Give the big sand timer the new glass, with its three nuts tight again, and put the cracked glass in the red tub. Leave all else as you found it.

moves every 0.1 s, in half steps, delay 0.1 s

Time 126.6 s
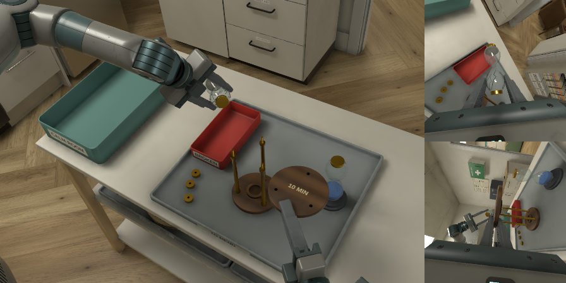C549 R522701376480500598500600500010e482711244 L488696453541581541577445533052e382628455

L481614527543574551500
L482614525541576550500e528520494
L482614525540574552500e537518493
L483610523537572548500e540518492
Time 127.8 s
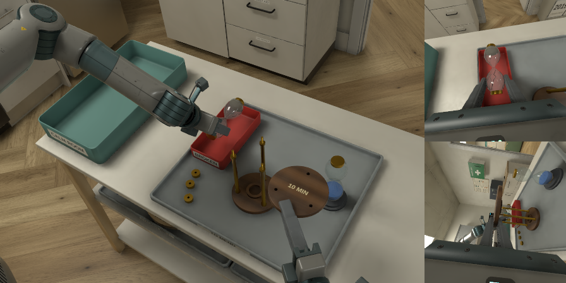C549 R522701376480500598500600500010e482711244 L483734462531582548584500446052e392635453

L499512497
L501528498
L501550498
L501562498501502498500
L500560500
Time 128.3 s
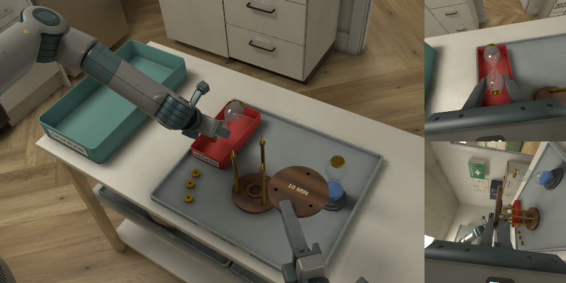C549 R522701376480500598500600500010e482711244 L483737462531582548584500446052e393637452

L498548499
L499534497
L499522497
L499514497
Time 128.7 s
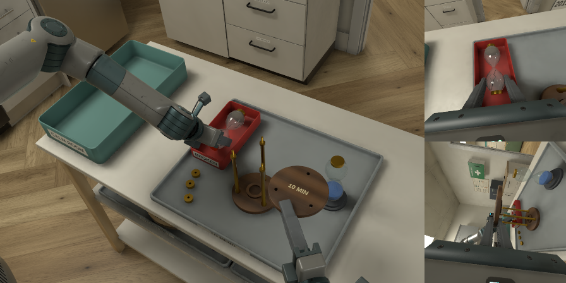C549 R522701376480500598500600500010e482711244 L483746463532582548583500445052e394642450

hold
hold
hold
L499500497499500502513
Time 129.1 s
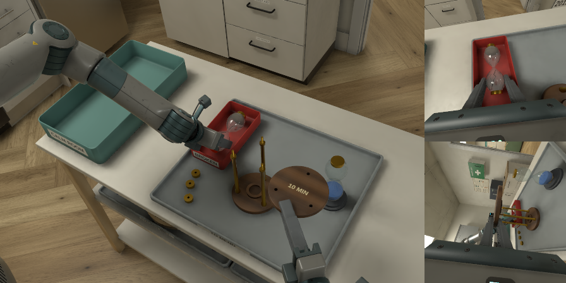C549 R522701376480500598500600500010e482711244 L483748463532582548583500445052e395644450

hold
hold
hold
L499488497
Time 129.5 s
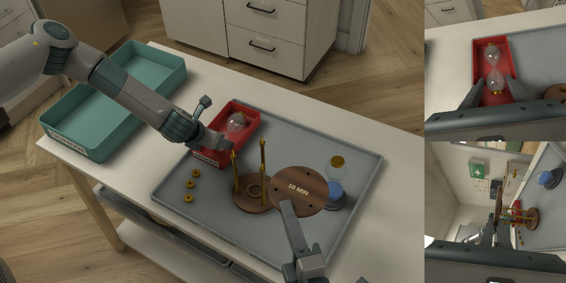C549 R522701376480500598499600500010e482711244 L483749463532582548583500445065e395644450

L499476497
L498454499
L498432499
L505406493497504501500
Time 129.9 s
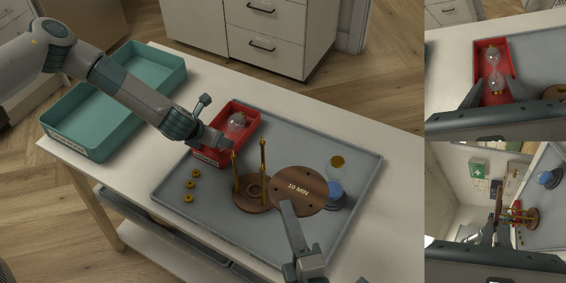C549 R522701376480500598500600500010e482711244 L483746463531582548584500445065e394642450

L517380483494512504500
L534366468488522508500e502410518
L552360454484532513500
L565364441479540516500
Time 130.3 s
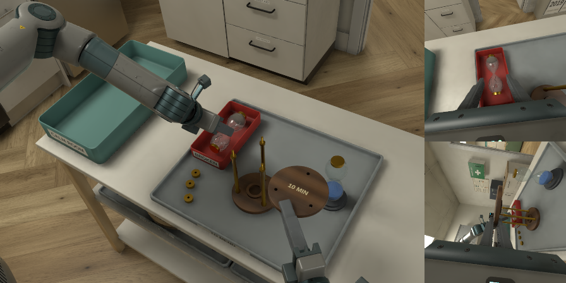C549 R521701376480500598500600500010e482711244 L485729461532584544581500441065e392632453

L575370432476548517500
L587384424477548515497
L601402415480544512500
L614430409488536508497
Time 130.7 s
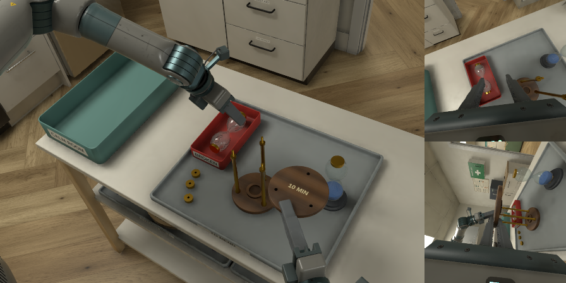C549 R522701376480500598500600500010e482711244 L496709452533591526564498424062e397618454

L624458404495530507500
L630482402500524504496
L632496401501522503500e639502440
L632502401501520503497
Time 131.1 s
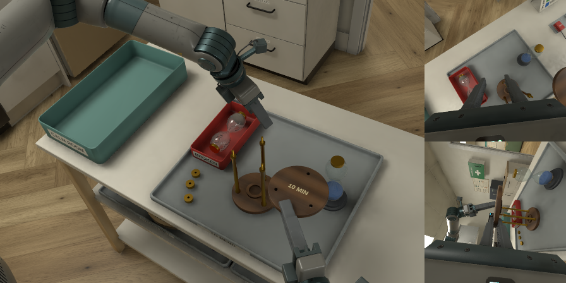C549 R522701376480500598500600500010e482711244 L515701437532593515550497413055e415613449

L630506402503520503500
L626506405504520501497
L618506410504518501500
L600504425502516501500
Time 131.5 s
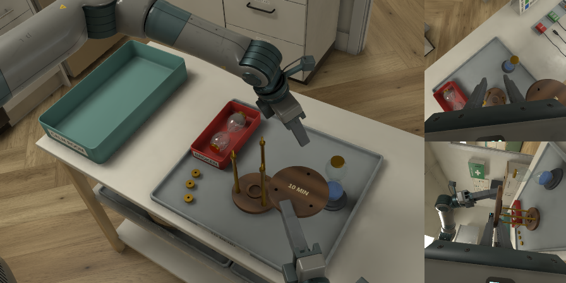C549 R522701376480500598499600500010e482711244 L537702422532594513539499408049e436615437

L575502443
L546500464501508498500
L522500483501504498500
R496498499501500498500 L507498494
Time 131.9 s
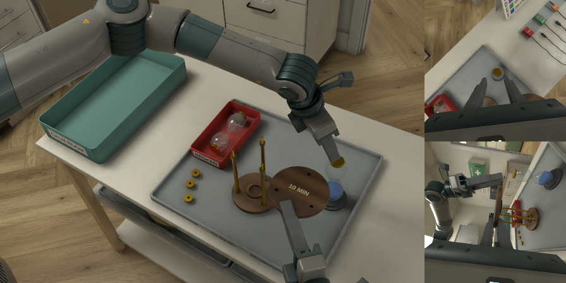C549 R522701376480500598499600500010e482711244 L551703412532594511533500406049e449617427

hold
R498498499
hold
hold
hold
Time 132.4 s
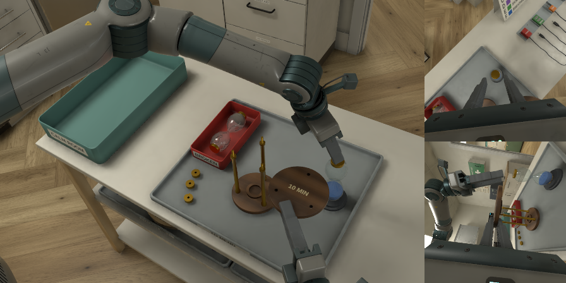C549 R522701376480500598500600500010e482711244 L552703411533594511532500405049e450617426

hold
L496498500
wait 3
L500508500
L504520501
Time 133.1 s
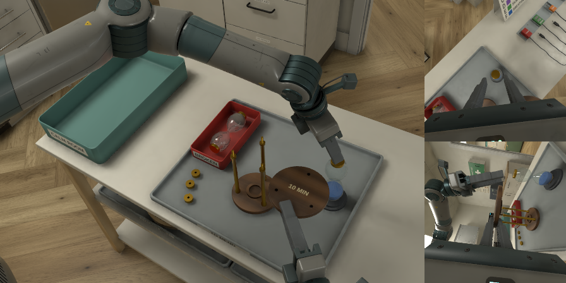C549 R522701376480500598500600500010e482711244 L552703411533594511532500405049e450617426

L512538502
L516552502
L516552502
L512546502
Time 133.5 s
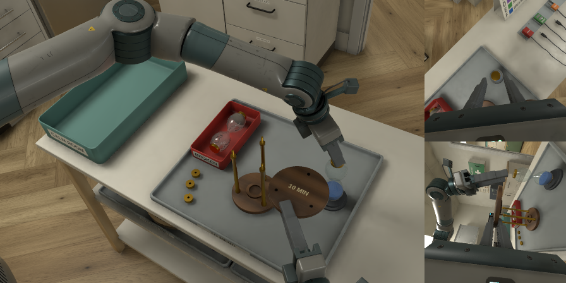C549 R522701376480500598500600500010e482711244 L553708412532594511532500405049e452621424

L509532504
L506524500
hold
L502506501
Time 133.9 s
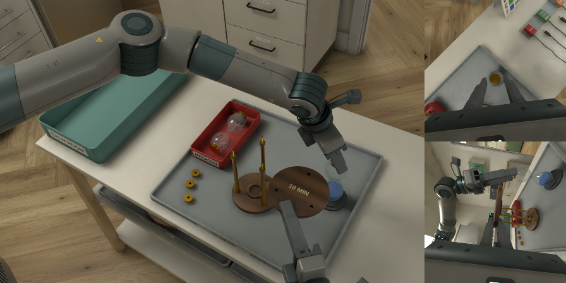C549 R522701376480500598500600500010e482711244 L556715412532594511532500405049e454625421

hold
hold
hold
L496496499500500500494
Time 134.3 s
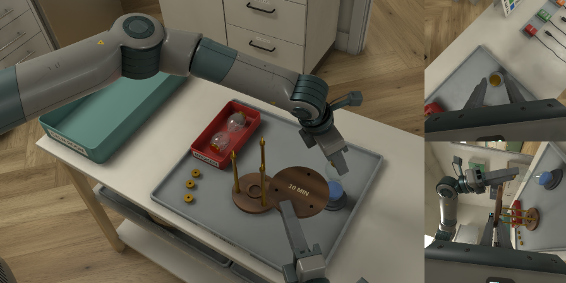C549 R522701376480500598500600500010e482711244 L556716413533594511532500405049e454626421

hold
hold
L498498499500500500494
L498498499
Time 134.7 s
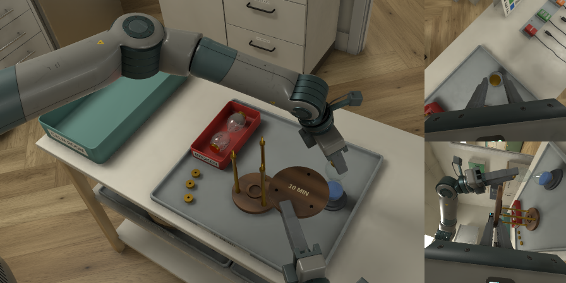C549 R522701376480500598500600500010e482711244 L556716412532594511532500405036e454626421

L498498499500500500494
hold
L496498500500500500494
hold
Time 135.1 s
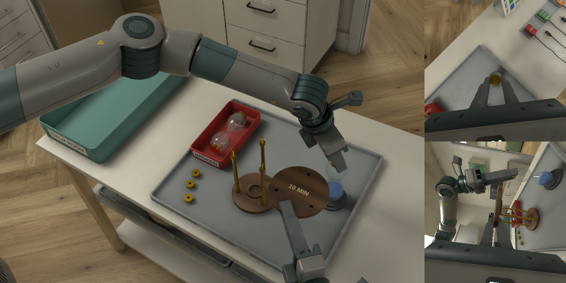C549 R522701376480500598500600500010e482711244 L556715412532594511532500405032e454626421

L496498499500500500494
hold
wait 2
L498490499
L498480499
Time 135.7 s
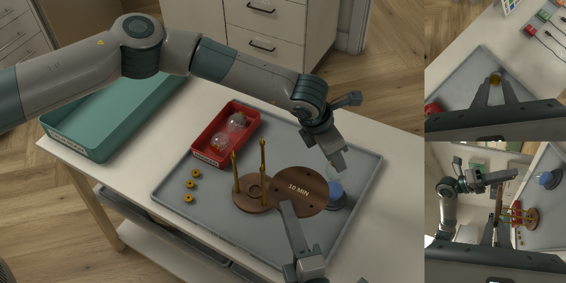C549 R522701376480500598500600500010e482711244 L556715412532594511532500405031e454626421

L498464499
L496446499
L496420500
L496394500
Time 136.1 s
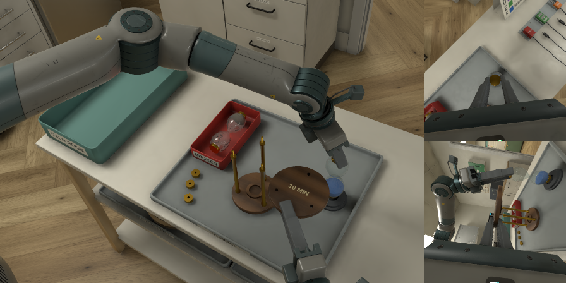C549 R522701376480500598500600500010e482711244 L556710412532594511532500405031e454624421

L498370499
L496354499
L487346499
L471350502
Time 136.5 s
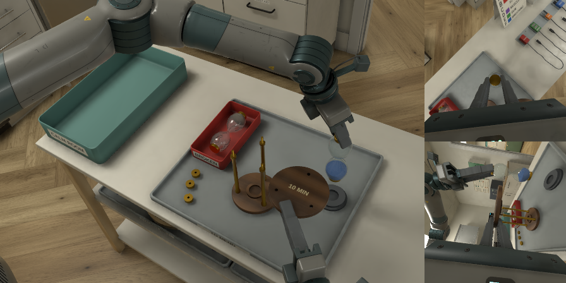C549 R522701376480500598500600500010e482711244 L556690413532594511532500405031e452613424

L440366505
L407390509e428426554
L377426513
L357458516
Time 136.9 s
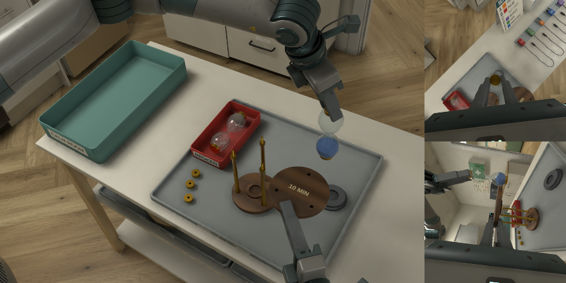C549 R522701376480500598500600500010e482711244 L547670414533594511532500405031e445600430

L346484516
L344496517
L353502515
L367502511
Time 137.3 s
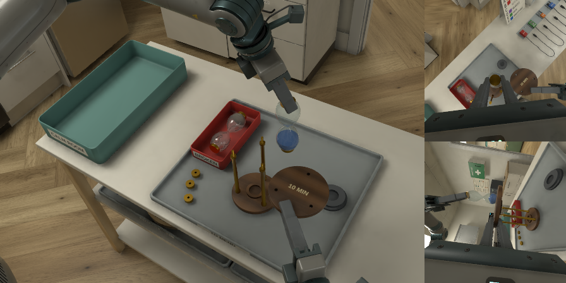C549 R522701376480500598500600500010e482711244 L524667416533594511532500405031e426595442

L396502508
L428502504
L458502503
hold
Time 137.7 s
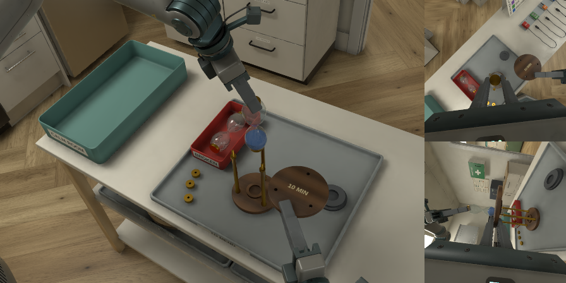C549 R521701376480500598500600500010e482711244 L508667418533594511532500405031e411595449

hold
hold
L497498497
hold
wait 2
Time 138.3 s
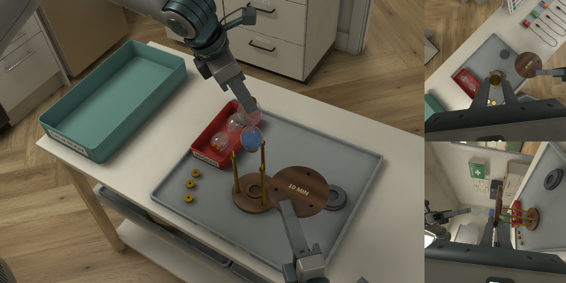C549 R522701376480500598500600500010e482711244 L506667418532594511532500405031e409595450

hold
L500498496
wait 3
L497510497
L497528497e506512500
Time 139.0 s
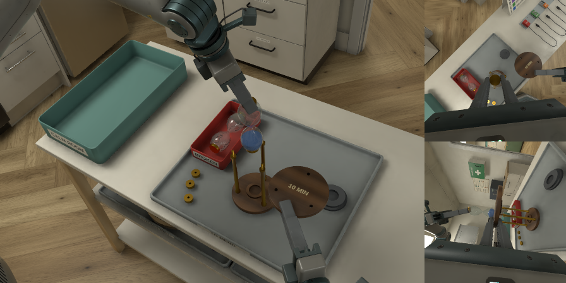C549 R522701376480500598500600500010e482711244 L506667418532594511532500405031e409595449

L497560497e511524500
L499588497
L499612497
L497624497
